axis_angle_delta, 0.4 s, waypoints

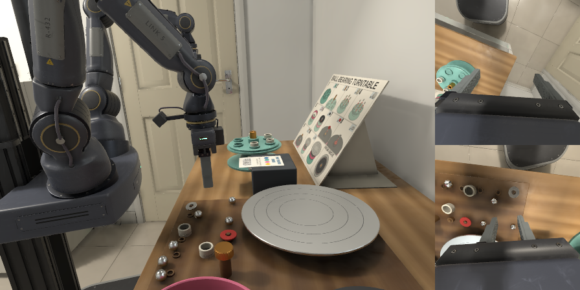R 356 -269 89, 1 0 -100, 10 100 0, 40. L 402 263 267, 0 0 -100, 0 100 0, 110. Base. Camera 282 -843 329, 17 95 -28, 98 -20 -8

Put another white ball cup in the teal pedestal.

right position: -6.4 -7.8 -3.3; rotation: -0.80 0.59 -0.13 0.3
left position: 0.0 0.0 0.0
base: 0.0 0.0 0.0
